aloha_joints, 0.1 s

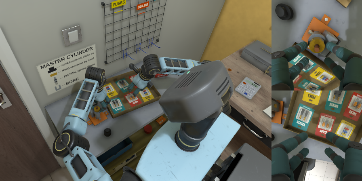R joints 50 60 -46 133 -115 99 -34, 422 -212 159, 29 2 -96, 7 -100 0, 34, tips 18 -25 131, 19 25 131, -19 25 131, -19 -25 131. L joints 68 0 -67 66 -120 100 82, 509 -37 94, 0 0 -100, 92 40 0, 34, tips 18 25 131, 19 -25 131, -19 -24 131, -19 24 131. Torso joints 699. Base. Camera 7 301 933, 41 -50 -76, -71 -70 8
[1.183, -0.002, -1.162, 1.153, -2.102, 1.747, 1.435, 0.31, 0.018, 0.025, 0.131, 0.019, -0.025, 0.131, -0.019, -0.024, 0.131, -0.019, 0.024, 0.131, 0.865, 1.046, -0.807, 2.316, -1.999, 1.727, -0.588, 0.30, 0.018, -0.025, 0.131, 0.019, 0.025, 0.131, -0.019, 0.025, 0.131, -0.019, -0.025, 0.131, 0.699, 0.000, 0.000, 0.000]

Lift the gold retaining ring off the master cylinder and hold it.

[1.215, 0.036, -1.236, 1.218, -2.020, 1.723, 0.825, 0.31, 0.018, 0.025, 0.131, 0.019, -0.025, 0.131, -0.019, -0.024, 0.131, -0.019, 0.024, 0.131, 0.866, 1.045, -0.807, 2.316, -1.999, 1.728, -0.588, 0.30, 0.018, -0.026, 0.131, 0.019, 0.025, 0.131, -0.019, 0.025, 0.131, -0.019, -0.025, 0.131, 0.699, 0.000, 0.000, 0.000]
